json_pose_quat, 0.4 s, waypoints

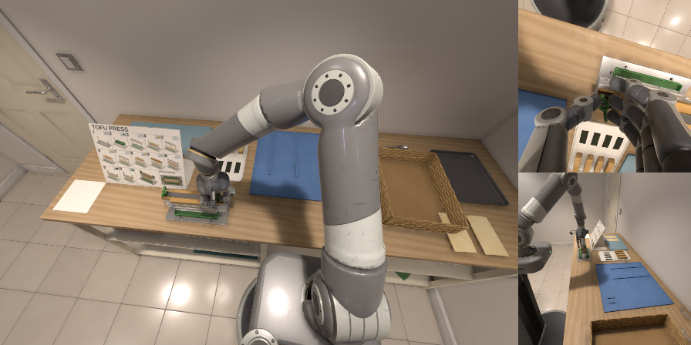R 356 392 155, 0 0 -100, -27 96 0, 10, tips 0 -17 175, 30 16 177, 0 17 177, -30 16 177. Base. Head 10 55. Camera 11 169 873, 57 10 -82, 17 -99 0
{"arm": {"position": [0.356, 0.392, 0.155], "rotation": [0.001, -0.137, 0.991, 0.000], "gripper": 0.010, "thumb": [0.000, -0.017, 0.175], "index": [0.030, 0.016, 0.177], "middle": [0.000, 0.017, 0.177], "ring": [-0.030, 0.016, 0.177]}, "base": [0.000, 0.000, 0.000], "head": [0.173, 0.958]}

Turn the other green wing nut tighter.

{"arm": {"position": [0.356, 0.397, 0.155], "rotation": [0.001, -0.002, 1.000, -0.001], "gripper": 0.000, "thumb": [0.000, -0.013, 0.174], "index": [0.030, 0.014, 0.177], "middle": [0.000, 0.016, 0.177], "ring": [-0.030, 0.014, 0.177]}}
